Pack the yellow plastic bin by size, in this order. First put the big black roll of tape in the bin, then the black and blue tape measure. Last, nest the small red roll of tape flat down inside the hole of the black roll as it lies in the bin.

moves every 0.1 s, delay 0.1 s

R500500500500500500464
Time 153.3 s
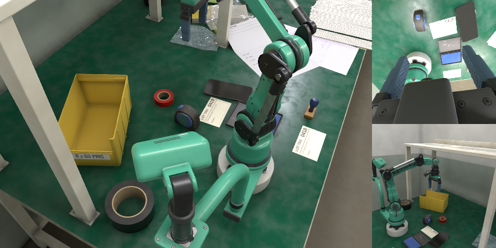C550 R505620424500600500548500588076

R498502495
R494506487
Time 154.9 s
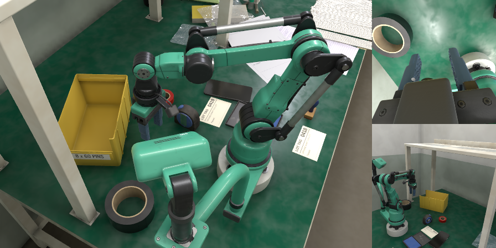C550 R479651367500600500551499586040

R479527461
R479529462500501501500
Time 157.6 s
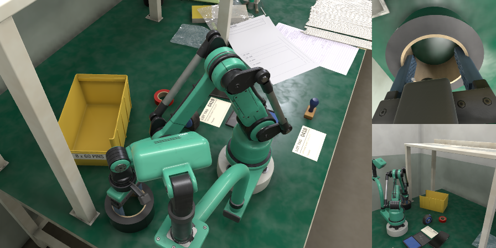C550 R467684341501600499553500585055

R506457515500503500500
R505452520500504500500
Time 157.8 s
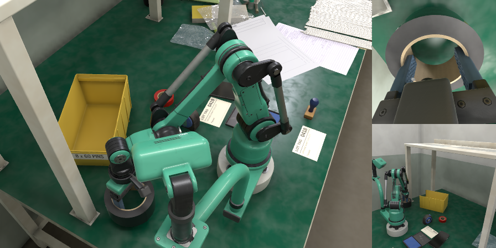C550 R468675344501600499555500584055

R502452523500505500500
R494455526500505500500
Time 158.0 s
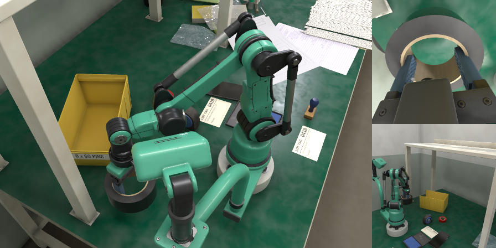C550 R469667347501600499557500582055

R484459529500504500500
R474466531500503500500
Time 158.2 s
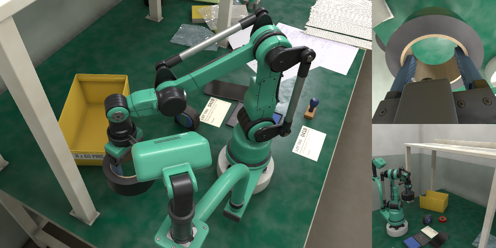C550 R468657353501600499560500580055

R467474532501503500500
R462479533501504501500
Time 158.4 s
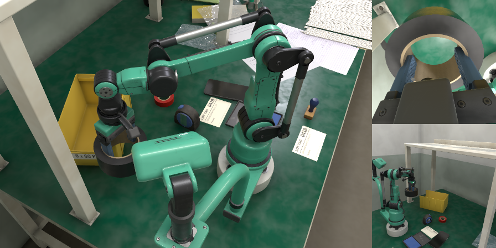C550 R463649359501600499562501579055

R460483533500504501500
R464493536500504500500
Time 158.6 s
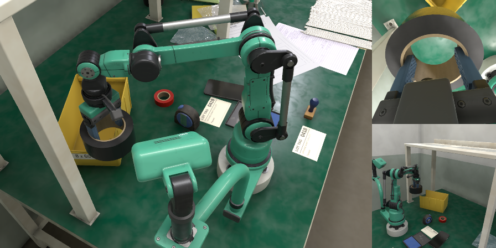C550 R455645367500600499564500577055

R469504540501503500500
R477515542501502501500
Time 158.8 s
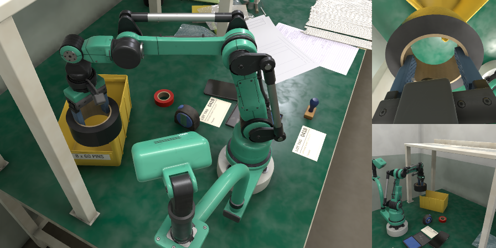C550 R447643374500600499566500575055

R484521543
R490520535500500500500
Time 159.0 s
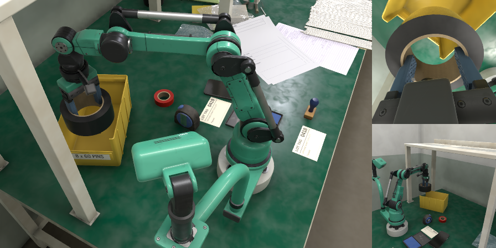C550 R442645383500600500567500574055

R495515524
R498508512
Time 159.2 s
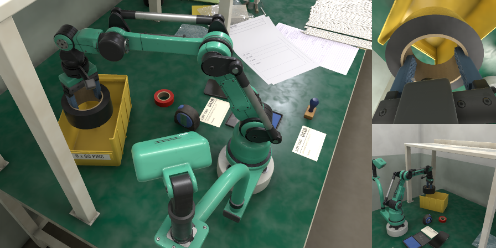C550 R439650391500600500567500574055

hold
R499500500
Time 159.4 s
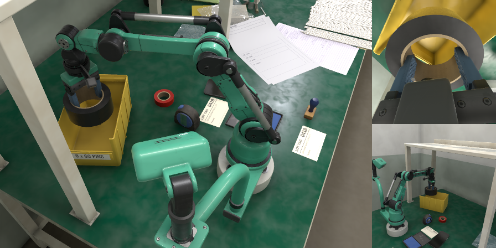C550 R439652394500600500567500574055

hold
hold
hold
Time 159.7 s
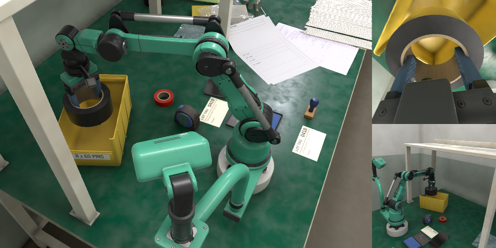C550 R439652394500600500567500574055

R499505507500502500500
R498512515500503500500
R499521522500503500500
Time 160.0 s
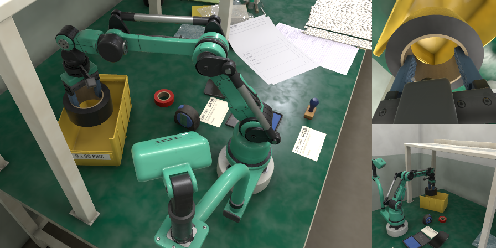C550 R439653395500600500568500573055

R500527526500502500500
R500531526500500500500
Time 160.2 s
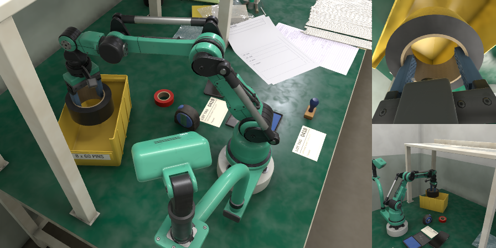C550 R438658400500600500570500572055

R500533524500498500500
R500535520500497500500
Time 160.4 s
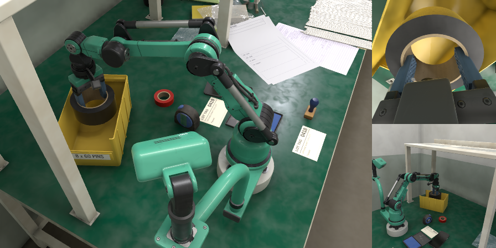C550 R438664406500600500570500571055

R500535516501497500500
R500531511501498500500
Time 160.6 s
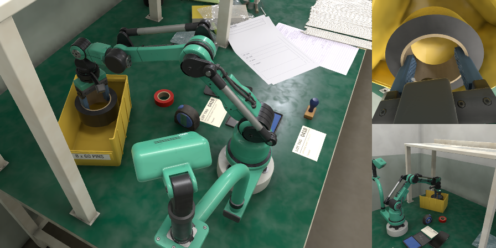C550 R438672410500600499568500573055

R501524506500498500500
R501517502
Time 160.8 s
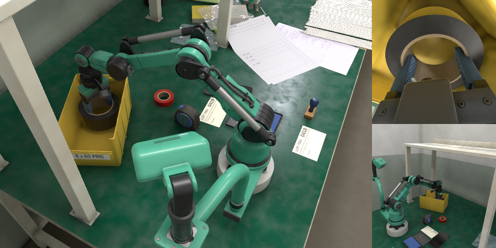C550 R438679413500600500567500574055

R500510500500500500490
R499505500500500500490
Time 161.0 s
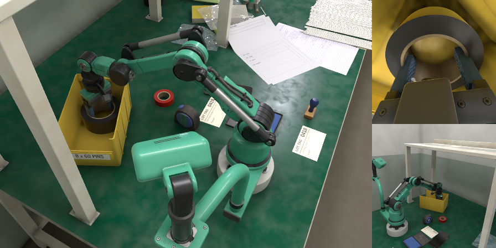C550 R438683413500600500566500575055

R500502500500500500490
R500501500500500500490
